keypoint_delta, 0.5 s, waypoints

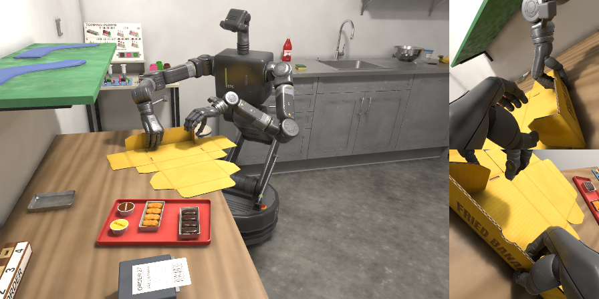R -284 580 1299, -10 99 11, 63 15 -76, 0, tips 15 30 124, 21 44 123, 4 46 123, -12 47 122, -28 49 109. L -129 520 1324, -43 83 -35, 64 55 53, 50, tips 15 -13 124, 21 -78 125, 4 -78 125, -12 -79 122, -28 -81 110. Base. Camera 595, 1 42 91, 100 -2 0

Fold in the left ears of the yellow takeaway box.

R498516501499500504499500504t502517495i500497498m500500500l500500500 L626515456470491503469487531t500497500i500501500m500501500r500500500l500500500 B500500500
